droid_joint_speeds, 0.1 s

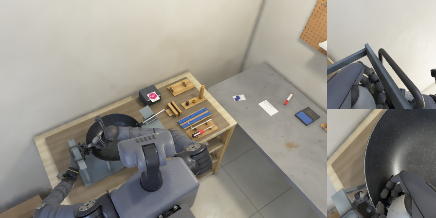R joints 48 12 -63 91 36 -71 142, 554 114 177, 14 86 -48, 48 -49 -73, 3, tips 18 33 107, 18 60 108, 6 42 72, -10 41 64, -21 38 58. L joints 44 36 -90 60 47 65 112, 557 116 178, -4 -93 35, -99 -1 -14, 0, tips 17 -36 106, 19 -55 108, 7 -44 65, -10 -43 57, -22 -41 52. Torso joints 773. Base. Camera -294 184 1478, 52 -34 -78, -52 -85 2

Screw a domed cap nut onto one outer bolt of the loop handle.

[-0.19, 0.28, -0.31, 0.24, -1.12, 0.92, -0.50, 0.96, 0.000, 0.000, 0.000, 0.000, 0.000, 0.000, 0.000, 0.000, 0.000, 0.000, 0.000, 0.000, 0.000, 0.000, 0.000, 0.00, 0.00, 0.00, -0.01, 0.00, 0.01, 0.01, 1.00, 0.000, 0.000, 0.000, 0.000, 0.000, 0.000, 0.000, 0.000, 0.000, 0.000, 0.000, 0.000, 0.000, 0.000, 0.000, 0.001, 0.000, 0.000, 0.00]
